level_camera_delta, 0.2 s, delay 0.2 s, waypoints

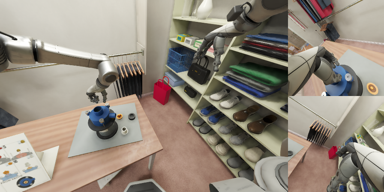R 261 172 399, 0 100 0, -13 0 99, 104, tips 9 -10 133, 25 112 135, 7 113 135, -11 113 131. L -269 425 418, 0 100 0, 100 0 -7, 28, tips 15 -28 134, 25 -73 135, 7 -73 135, -10 -43 71. Base. Camera 699, 0 68 73, 100 0 0

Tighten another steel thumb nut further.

R500500501 L519512512501489500501t500501499i500499500m500500500r500500499 B500500500
